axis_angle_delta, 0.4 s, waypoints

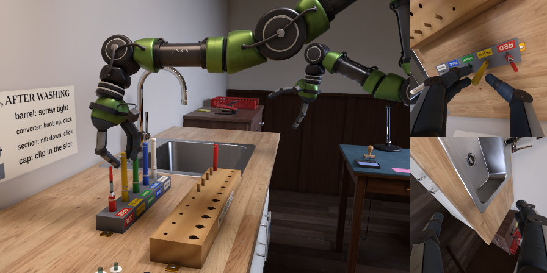R 393 -338 201, 67 -27 -70, 64 -26 72, 126, tips 0 -75 146, 12 74 147, -12 74 147. L 716 310 145, -11 -25 -96, 38 88 -28, 24, tips 0 21 145, 12 -21 147, -12 -20 146. Base. Camera 306 1034 365, 27 -94 -20, -96 -28 2

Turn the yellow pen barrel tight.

right position: 0.1 0.0 0.0; rotation: 0.46 0.88 -0.14 0.2; index: 0.0 0.0 0.0; middle: 0.0 0.0 0.0
left position: -0.4 -0.1 0.0; rotation: 0.00 0.01 1.00 64.3; gripper: 2.3; thumb: 0.0 0.1 0.0; index: 0.0 0.2 0.0; middle: 0.0 0.0 0.0
base: -0.1 0.0 0.0
